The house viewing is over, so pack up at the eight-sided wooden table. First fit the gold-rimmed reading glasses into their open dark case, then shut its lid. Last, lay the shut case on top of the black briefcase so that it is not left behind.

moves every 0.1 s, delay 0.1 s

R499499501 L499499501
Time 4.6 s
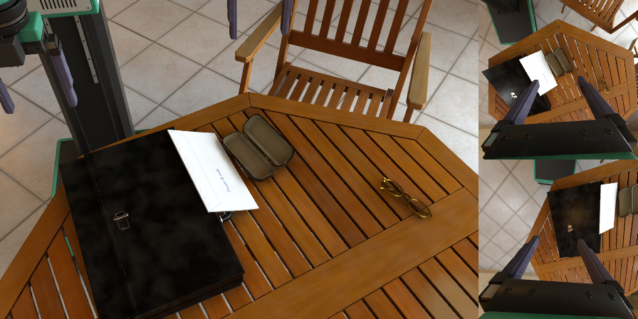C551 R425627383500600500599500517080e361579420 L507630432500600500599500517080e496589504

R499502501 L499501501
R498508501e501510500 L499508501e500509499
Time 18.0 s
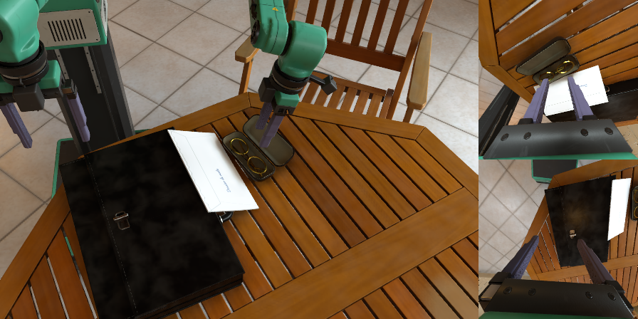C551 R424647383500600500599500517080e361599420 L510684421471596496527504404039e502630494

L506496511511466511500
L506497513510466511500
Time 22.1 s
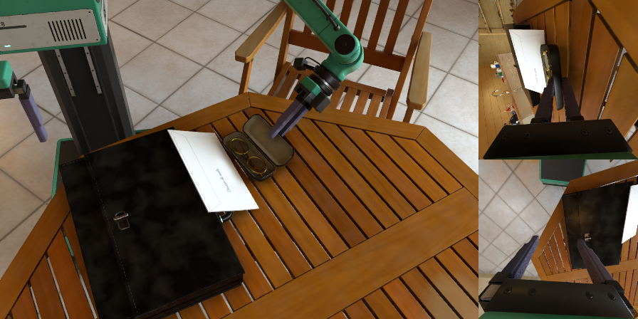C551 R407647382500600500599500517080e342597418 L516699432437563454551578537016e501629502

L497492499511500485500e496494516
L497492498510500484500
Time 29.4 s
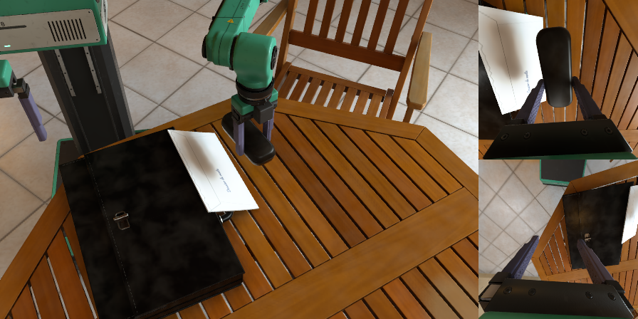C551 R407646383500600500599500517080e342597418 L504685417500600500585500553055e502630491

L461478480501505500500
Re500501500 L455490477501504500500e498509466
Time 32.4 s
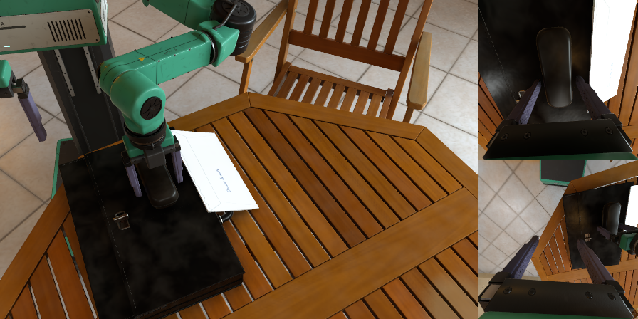C551 R407647383500600500599500517080e342597418 L459691392500600500591500542075e493643457

L500469502500500500505
L502458505e502481498
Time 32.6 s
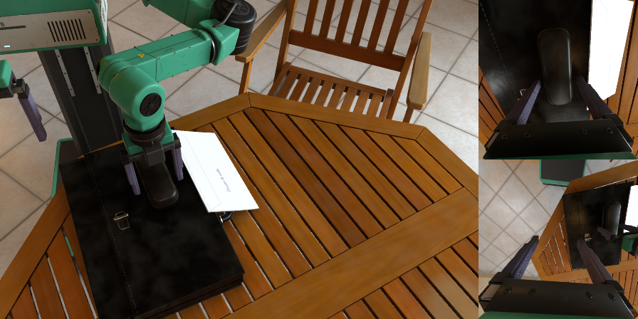C551 R407647383500600500599500517080e342597418 L459686392500600500591500541080e493641457

L505455513e506470504
L510458523e510472514
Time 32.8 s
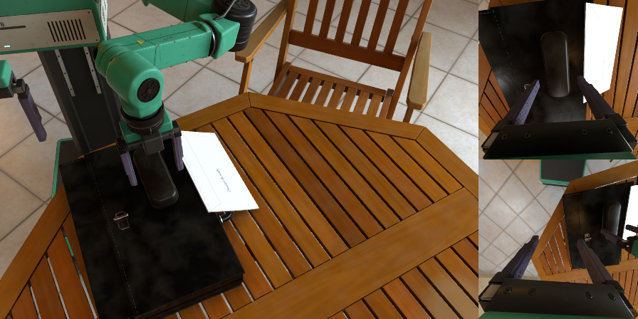C551 R407647382500600500599500517080e342597418 L460677393500600500591500542080e495635458

L512466526e510483518
L510475522e506491513
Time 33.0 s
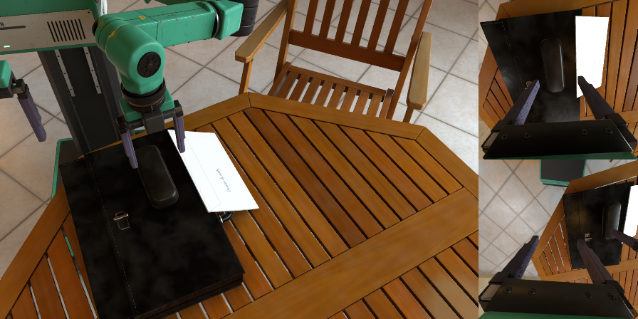C551 R407647383500600500599500517080e342597418 L462669399500600500591500541080e497631462

L506485514e503495507
hold
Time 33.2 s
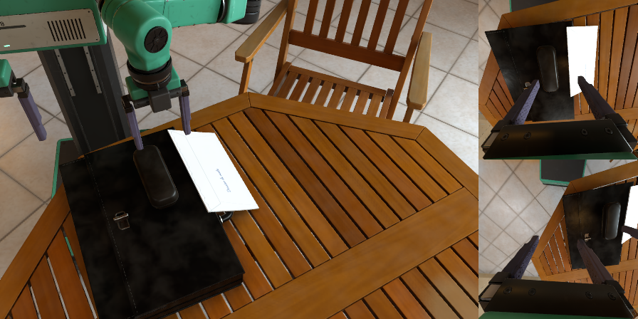C551 R407647383500600500599500517080e342597418 L464664403500600500591500541080e498630464

hold
L499499501
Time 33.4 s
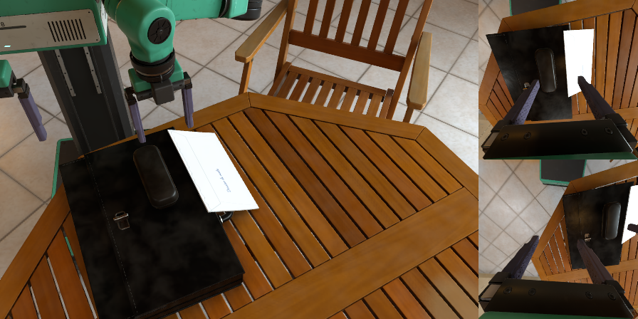C551 R407647383500600500599500517080e342597418 L465663403500600500591500542080e498630465

hold
hold
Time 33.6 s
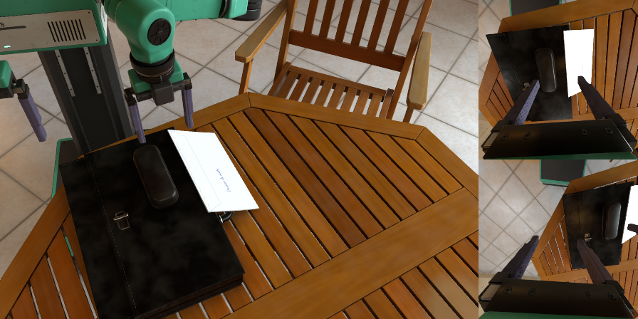C551 R407647383500600500599500517080e342597418 L465663403500600500591500541080e498630465

hold
hold
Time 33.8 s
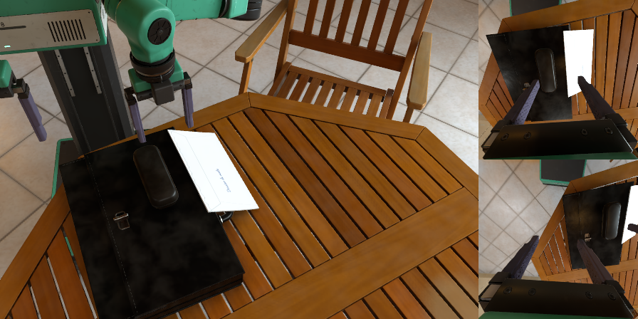C551 R407647383500600500599500517080e342597418 L465663403500600500591500541080e498630465

hold
hold
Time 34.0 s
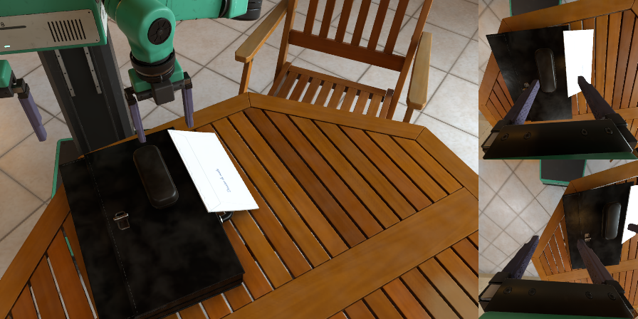C551 R407647383500600500599500517080e342597418 L465663403500600500591500542080e498630465

hold
hold
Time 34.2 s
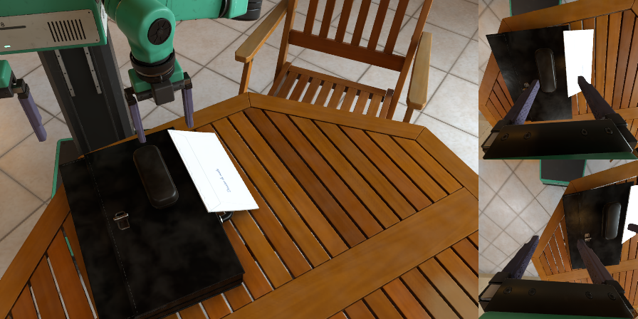C551 R407647383500600500599500517080e342597418 L465663403500600500591500542080e498630465

done
